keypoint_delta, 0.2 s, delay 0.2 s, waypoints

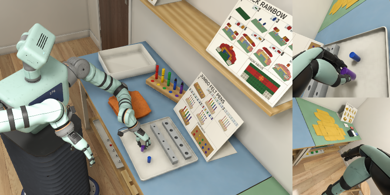R -190 877 640, 0 100 0, 81 0 -58, 81, tips 13 -10 103, 18 89 104, 3 90 105. L 38 1213 954, 0 100 0, -94 0 33, 12, tips 13 -29 105, 18 -56 107, 3 -51 106. Base. Camera 2064, 3 67 74, 100 -5 0

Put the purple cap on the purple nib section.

R501500501500500499500501499 L501495502511500496489500504t500494498i500504499m500503499
